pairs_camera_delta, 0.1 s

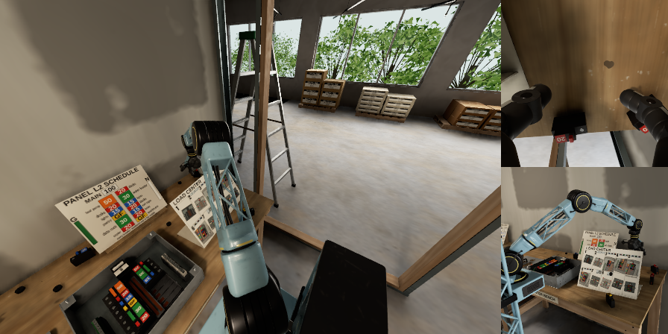R -366 65 1148, -4 79 61, -80 -39 45, 80, tips 0 -51 176, 30 125 157, 0 52 178, -30 124 157. Base. Camera 836, 0 -83 -56

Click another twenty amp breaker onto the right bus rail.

position x=+49 y=-16 z=+46 rotation rx=-0.5 ry=-6.1 rz=-3.5 grip=+1 thumb thumb_x=+0 thumb_y=+0 thumb_z=+0 index index_x=+0 index_y=+0 index_z=+0 middle middle_x=+0 middle_y=+0 middle_z=+0 ring ring_x=+0 ring_y=+0 ring_z=-1 | base forward=+0 left=+0 turn_left=+0.0
